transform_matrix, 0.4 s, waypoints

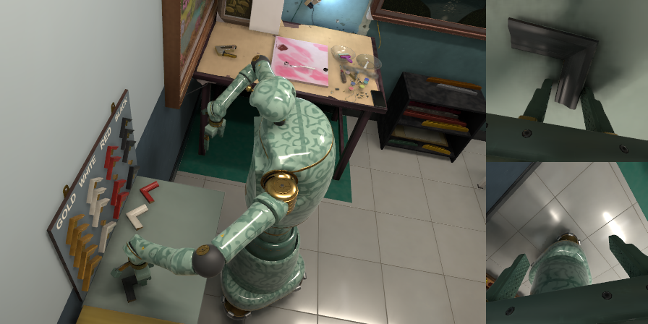R 300 -377 -8, 0 1 -100, -56 -83 0, 110. L 523 363 13, 0 -1 -100, 43 -90 1, 40. Base. Camera 322 1000 1389, -9 -67 -74, -99 0 12
right matrix: 0.829 -0.559 0.000 0.300 -0.559 -0.829 0.006 -0.377 -0.003 -0.005 -1.000 -0.008; gripper: 0.110
left matrix: 0.905 0.426 -0.001 0.523 0.426 -0.905 -0.008 0.363 -0.004 0.007 -1.000 0.013; gripper: 0.040
base: 0.000 0.000 0.000

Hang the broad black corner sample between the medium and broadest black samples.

right matrix: 0.829 -0.559 0.000 0.300 -0.559 -0.829 0.006 -0.377 -0.004 -0.005 -1.000 -0.008
left matrix: 0.905 0.426 0.000 0.523 0.426 -0.905 -0.007 0.363 -0.003 0.006 -1.000 0.013; gripper: 0.000
